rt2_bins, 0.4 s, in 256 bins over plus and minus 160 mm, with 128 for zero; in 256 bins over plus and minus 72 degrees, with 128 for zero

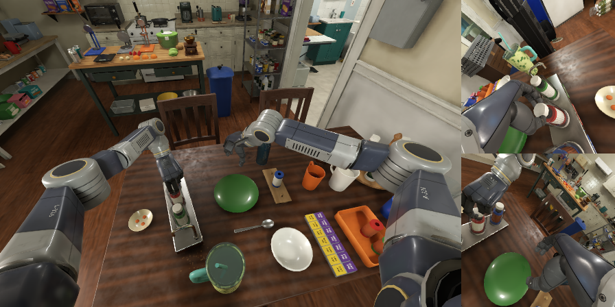R 573 -52 289, 0 0 -100, 85 53 0, 56, tips 15 11 125, 24 82 126, 6 83 126, -10 40 66, -22 39 60. L 538 201 177, 0 0 -100, 88 47 0, 24, tips 14 -28 124, 23 -66 125, 5 -67 125, -10 -42 56, -22 -42 51. Base. Camera 116 -5 777, 70 -5 -71, -7 -100 0

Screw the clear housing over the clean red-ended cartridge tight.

0 128 128 128 128 128 128 106 128 128 128 128 128 128 128 128 128 128 128 128 128 128 128 128 128 129 128 128 129 223 126 160 143 130 111 134 128 110 136 128 128 128 128 128 128 128 128 128
